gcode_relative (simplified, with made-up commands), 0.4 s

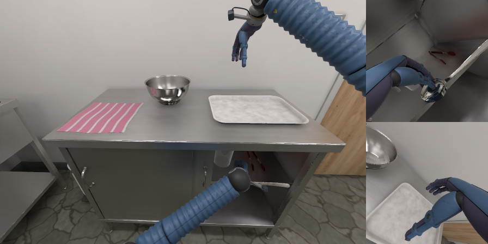R 863 -212 1157, 0 0 -100, 100 0 0, 116, tips 15 -27 139, 23 111 142, 6 111 142, -11 111 137. L 706 -284 612, 28 -24 -93, -92 22 -33, 0, tips 13 -37 144, 21 -51 142, 5 -51 141, -10 -48 137. Camera 163 -1 1283, 85 4 -53, 4 -100 -1

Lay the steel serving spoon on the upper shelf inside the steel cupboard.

T1 G91 G1 X0.3 Y0.4 Z-0.1
T2 G91 G1 X42.7 Y-11.9 Z-18.3 A2.9 B2.6 C0.5 S0.0
T2 M100 (index) -0.7 1.2 -0.5
